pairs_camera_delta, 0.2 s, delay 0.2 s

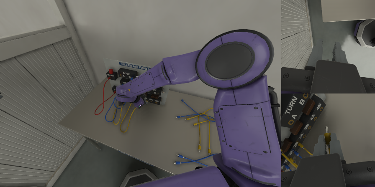R 25 52 595, 44 26 86, 43 78 -46, 13. L -649 10 421, 15 51 85, 83 40 -39, 25. Base. Head -11 46. Camera 691, 0 -70 -72

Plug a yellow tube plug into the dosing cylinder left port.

R: position x=-85 y=-79 z=-13 rotation rx=+0.4 ry=-17.9 rz=-17.2 grip=-13 | L: position x=+1 y=+0 z=+0 | base forward=+0 left=+0 turn_left=+0.0
